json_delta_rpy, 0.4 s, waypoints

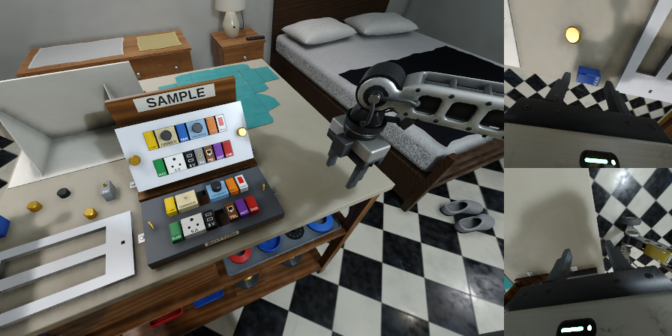R 420 -261 117, 1 0 -100, -96 -26 -1, 62. L 447 553 51, 0 0 -100, -97 -26 0, 62. Base. Head -8 48. Camera 118 -11 506, 66 -9 -75, -14 -99 0

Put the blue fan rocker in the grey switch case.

{"right": {"position": {"x": 0.1, "y": 0.2, "z": 0.1}, "rotation": {"roll": 0.5, "pitch": 0.3, "yaw": -0.6}}, "left": {"position": {"x": 0.5, "y": -0.8, "z": -17.6}, "rotation": {"roll": 0.1, "pitch": 0.4, "yaw": 0.5}}}
